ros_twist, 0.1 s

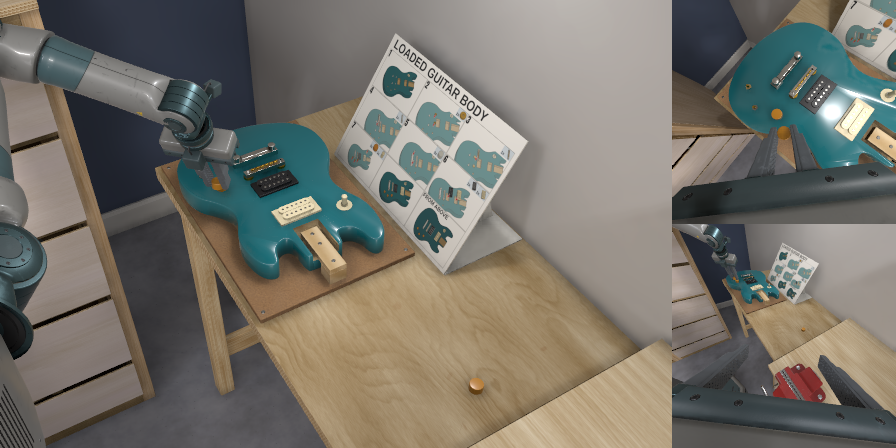R 551 -69 368, 14 73 -67, 98 -21 -3, 128. L 297 701 120, 9 36 -93, 96 -27 -2, 23. Base. Camera 491 -440 1101, 2 72 -70, 100 -4 -1

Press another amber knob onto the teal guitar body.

right_twist: {linear: {x: 0.000, y: 0.000, z: 0.000}, angular: {x: 0.00, y: 0.00, z: 0.00}}
right_gripper: {position: 0.128}
left_twist: {linear: {x: -0.087, y: 0.123, z: -0.049}, angular: {x: 0.06, y: -0.03, z: 0.37}}
left_gripper: {position: 0.013}
cmd_vel: {linear: {x: 0.000, y: 0.000}, angular: {z: 0.00}}
